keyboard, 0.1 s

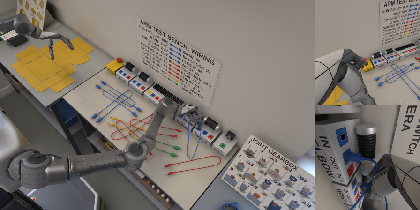R 234 1170 763, 60 58 -56, 68 0 73, 2, tips 16 37 134, 17 64 135, 7 49 68, -11 47 60. L -540 936 1095, 31 90 -31, -71 0 -71, 104, tips 9 10 133, 25 -112 135, 6 -113 135, -11 -113 131. Base. Camera 2058, 0 79 61, 100 0 0

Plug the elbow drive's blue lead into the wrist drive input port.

R> x2
